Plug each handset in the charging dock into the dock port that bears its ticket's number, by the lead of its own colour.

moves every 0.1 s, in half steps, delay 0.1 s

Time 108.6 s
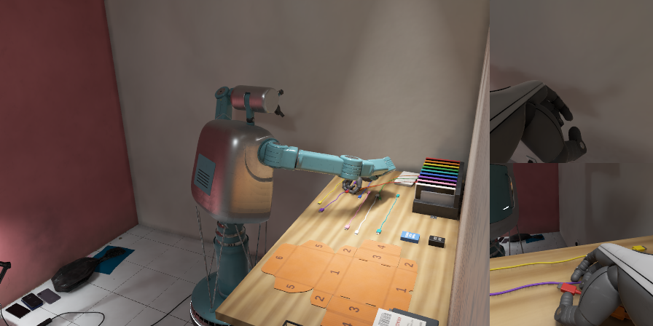C520 R613702690444579475460500591011t518529607i518566608m506544574e601649636 L547631800560579511518500402005t518468606i518438608m506457574e467602814

Ri501495500
Ri501495500
Rt500501500i501495500
Rt500502500i500495500
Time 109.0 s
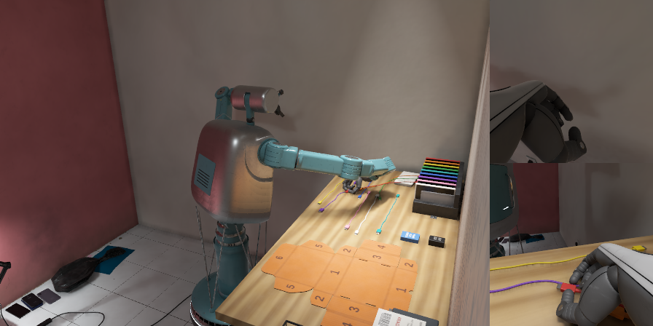C520 R613702690444579475460500591003t518533607i518560608m506544574e601649636 L547631800560579511518500402005t518468606i518438608m506457574e467602814

Rt500499499i500499499
Rt500502498i500497498m500500499
Rt501503498i501495498m500500497
hold
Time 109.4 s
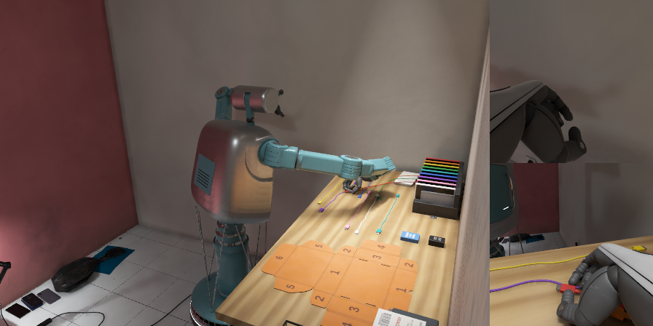C520 R613702690444579475460500591003t518533606i518558608m506544574e601649636 L547631800560579511518500402005t518468606i518438608m506457574e467602814

Rm500500497
Rt500504499m500500497
Rm500500497
Rm500500497
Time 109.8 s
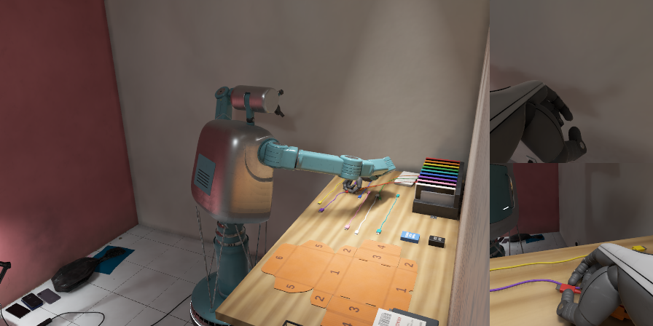C520 R613702690444579475460500591002t518533607i519557608m506544570e601649636 L547631800560579511518500402005t518468606i518438608m506457574e467602814

R500498500
R504490502i501496498m500500497
R509482505
R519488508
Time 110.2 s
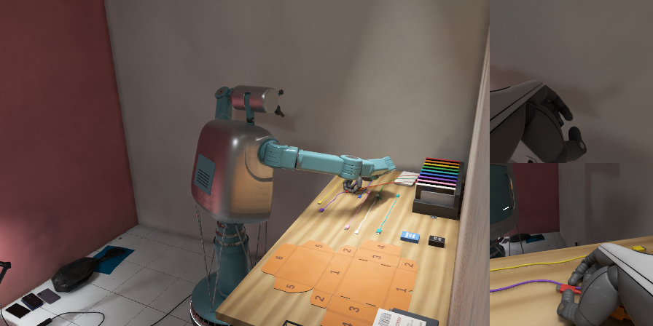C520 R614701690444579475460500591002t518534607i519557608m506544567e601649637 L547631800560579511518500402005t518468606i518438608m506457574e467602814

R526502511m500501498
R520512509
R507514504
R502510501t500503498i500498498m500499502
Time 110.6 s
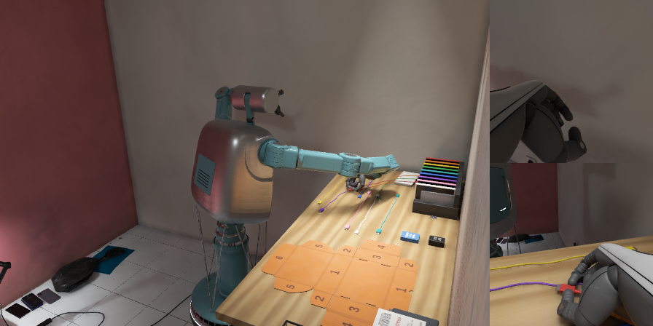C520 R618701692444579475460500592002t518534607i519557608m506545565e601649644 L547631800560579511518500402005t518468606i518438608m506457574e467602814

R500504500t500501499i499502499m500499507
Rt500499500i499505500m500499509
Rt500498500i499504500
Ri500503500m500499503
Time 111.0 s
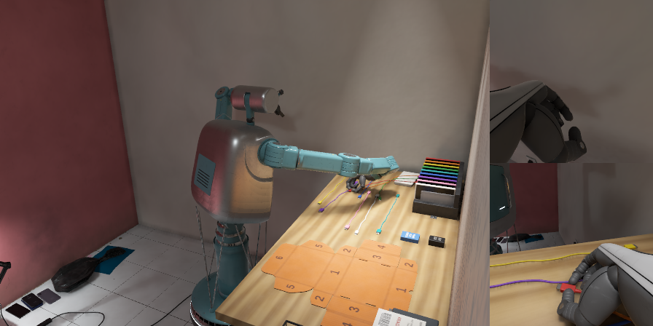C520 R618702692444579475460500591002t518534606i518559608m506543570e601650644 L547631800560579511518500402005t518468606i518438608m506457574e467602814

R502498501t500498500i500503500m500500502
R505490503t499496500i499505500
R511478506i499504500
R520468509t500497500
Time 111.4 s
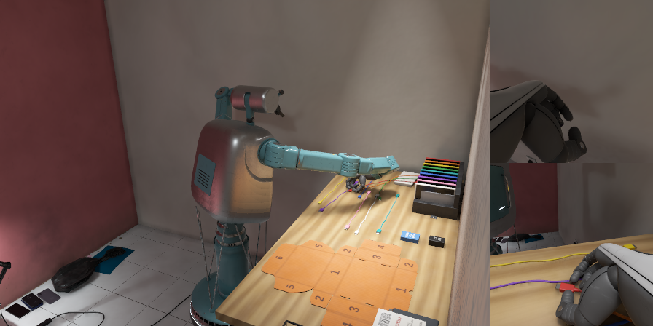C520 R618701692444579475460500592007t518531606i518564608m506543574e601650645 L547631800560579511518500402005t518468606i518438608m506457574e467602814

R527466512
R526472511
R514482507e481494587
Re487498550
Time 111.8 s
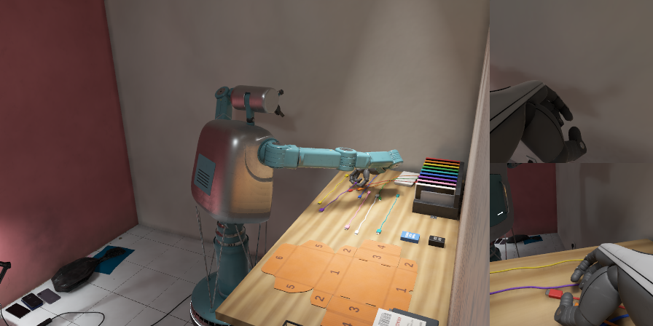C520 R624694694444579475460500592011t518528606i517566608m506543574e599647662 L547631800560579511518500402005t518468606i518438608m506457574e467602814

R500498500
hold
hold
R488510496500490500500e512502456
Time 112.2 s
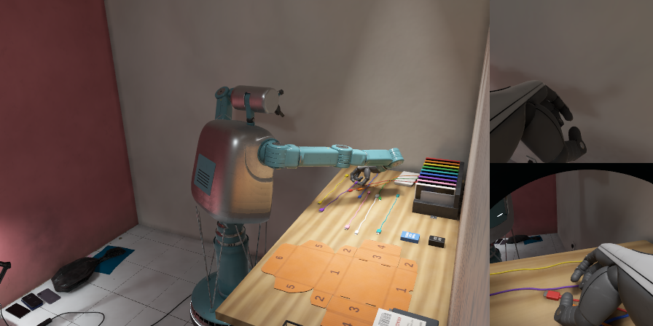C520 R624694694444579475460500591011t518528606i517566608m506543574e598647664 L547631800560579511518500402005t518468606i518438608m506457574e467603814

R473522490500480500500e517504434
R468530488500478500500e510508451
R475530491500482500500e502512479
R484528496500490500500e500512491
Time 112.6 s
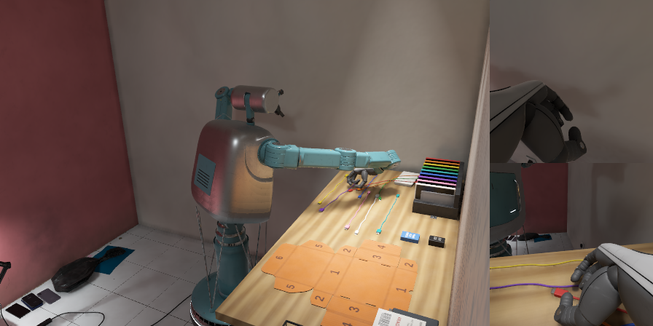C520 R620697692447579469450500586011t518528606i517566608m506543574e600647655 L547631800560579511518500402005t518468606i518438608m506457574e467602814

R490522497
R495512497
hold
hold
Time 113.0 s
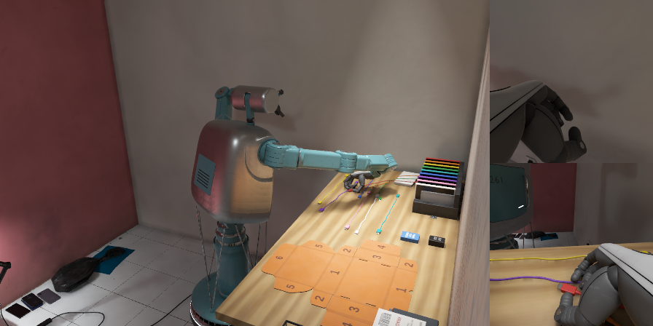C520 R617702692448579466446500584011t518528606i517566608m506543574e600649653 L547631800560579511518500402005t518468606i518438608m506457574e467602814

Rt500504500i500496500
Rt500505500i500495500
hold
Ri501495500
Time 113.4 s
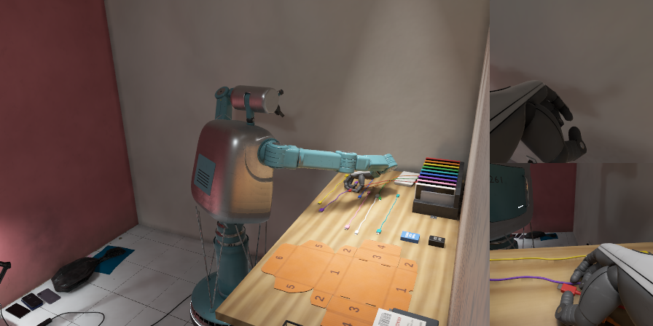C520 R617702692448579467446500584006t518531606i518563608m506543574e600649653 L547631800560579511518500402005t518468606i518438608m506457574e467603814

Ri501495500
Rt500501500
Rt500502500i500495500
Rt500499500i500499500
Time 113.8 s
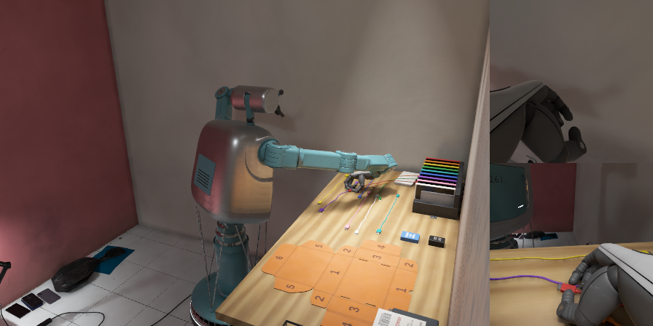C520 R617702692448579467446500584002t518533606i519558608m506543574e600649653 L547631800560579511518500402005t518468606i518438608m506457574e467603814

Rt500502499i500497499m500500498
Rt501503498i501496498m500500497
Rm500500497
Rm500500497
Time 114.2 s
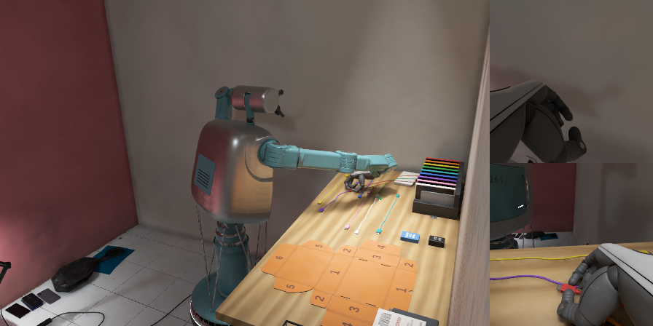C520 R617702692448579466446500584001t518534606i519557608m506543572e600649653 L547631800560579511518500402005t518468606i518438608m506457574e467603814

Rm500500497
Rm500500497
Rt500504498m500500497
R500498500
R499490497m500500497
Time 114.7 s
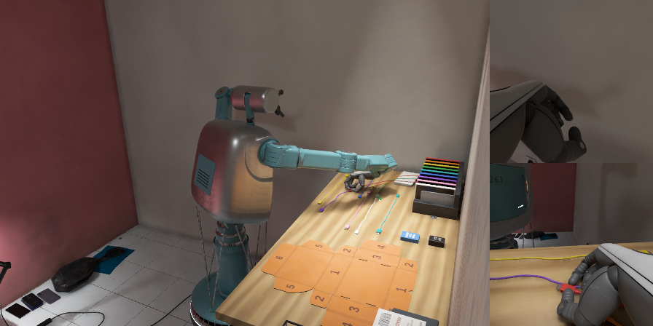C520 R617702692448579467446500584001t518534606i519557608m506543568e600649653 L547631800560579511518500402005t518468606i518438608m506457574e467603814

R499482493500506500500
R498482487500518500500
R497488485502530501500i500496498m500501498
R495492479502540501500
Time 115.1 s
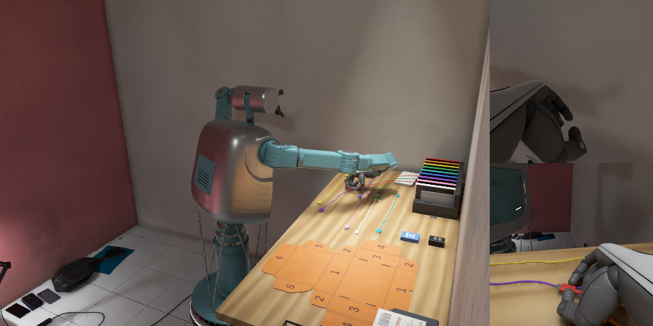C520 R617699690447579469451501587001t518534606i519557608m506543566e602648646 L547631800560579511518500402005t518468606i518438608m506457574e467603814

R494494477500546500500
R493496474500548500500
R493500474502548501500t500503499m500500501
R494504477502544501500
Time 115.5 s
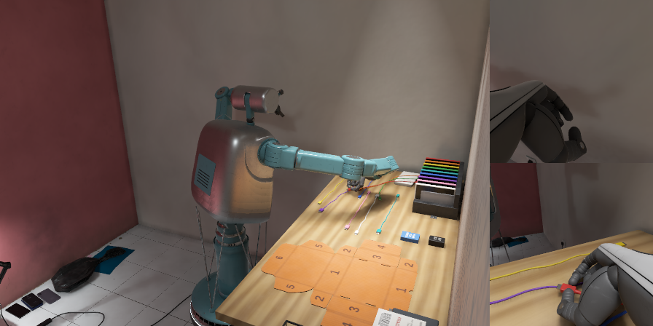C520 R616698686440579487480501598002t518534606i518557608m506544564e600646624 L547631800560579511518500402005t518468606i518438608m506457574e467603814

R494506481500536500500t500502499i501497499m500500502
R495510484500526500500m500500502
R498514487502516501500m500500502
R498516492502508501500
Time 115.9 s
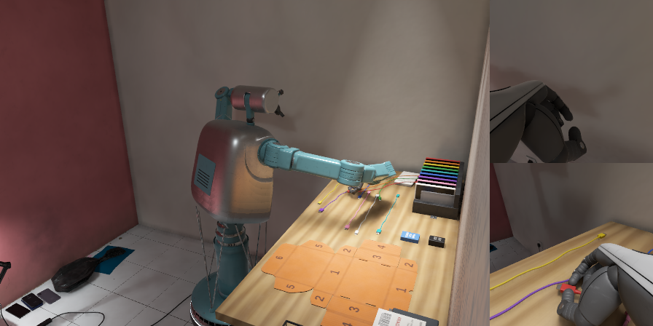C520 R614699683439579504507500600002t518534606i519557608m506544566e595645609 L547631800560579511518500402005t518468606i518438608m506457574e467603814

R498514495500502500500t500501499i500498499
R501508498t500501500i500499500m500500499
Rt500499500i500501500
Rt500498500i500502500
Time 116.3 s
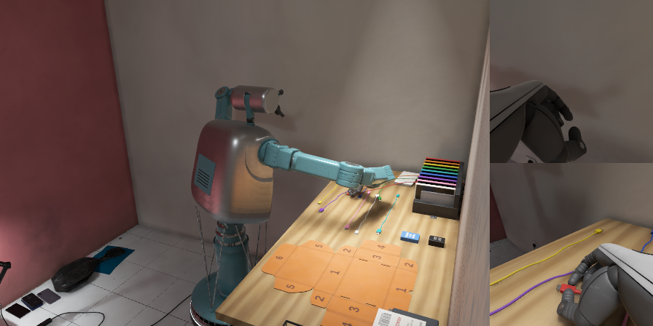C520 R614702682439579507511500599002t518534606i519557608m506544567e594646608 L547631800560579511518500402005t518468606i518438608m506457574e467603814

Rt500497500i500503500
hold
Rt500499500i500503500m500500501
Rt500501500i499502499m500499505
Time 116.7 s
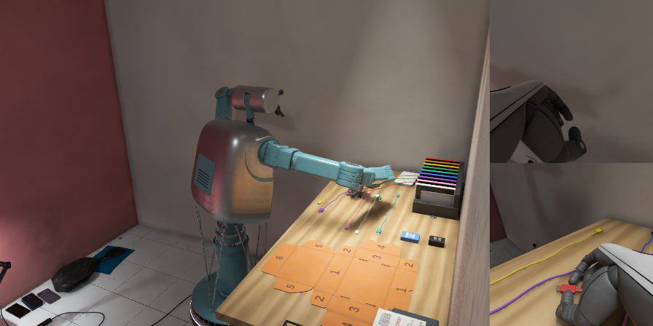C520 R614702682439579507510500599006t518531606i519560609m506544566e594646608 L547631800560579511518500402005t518468606i518438608m506457574e467603814

R500496500t500498500i499505499m500500506
R504486500m500500506
R514476499m500500504
R524468497
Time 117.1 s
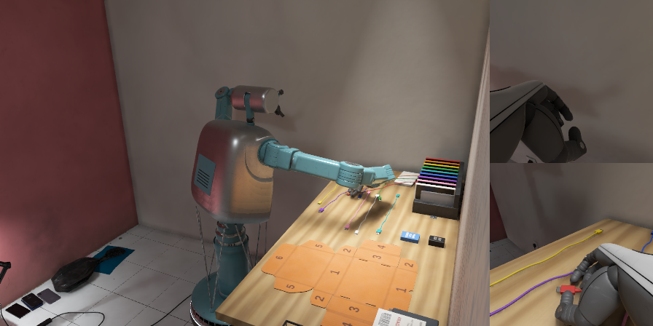C520 R614701682439579507510500599009t518530606i518564608m506544571e594646608 L547631800560579511518500402005t518468606i518438608m506457574e467603814

R531464496
R539460496m500500501
R538464497
R523480499
